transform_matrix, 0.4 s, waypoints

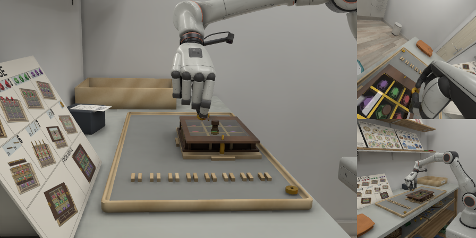R 636 9 108, 1 1 -100, 0 100 1, 6, tips 24 46 155, 26 83 157, 9 63 90, -14 59 80, -31 59 73. Base. Camera 765 954 332, -7 -97 -23, -100 7 2
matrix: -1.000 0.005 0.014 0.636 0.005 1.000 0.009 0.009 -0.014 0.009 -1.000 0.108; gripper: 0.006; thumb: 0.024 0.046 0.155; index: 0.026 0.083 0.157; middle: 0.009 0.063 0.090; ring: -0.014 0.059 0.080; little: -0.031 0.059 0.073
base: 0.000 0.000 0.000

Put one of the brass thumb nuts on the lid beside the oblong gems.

matrix: -1.000 -0.009 0.003 0.598 -0.009 1.000 0.017 0.059 -0.003 0.017 -1.000 0.087; gripper: 0.000; thumb: 0.025 0.050 0.153; index: 0.026 0.079 0.154; middle: 0.009 0.064 0.089; ring: -0.015 0.061 0.080; little: -0.030 0.059 0.073
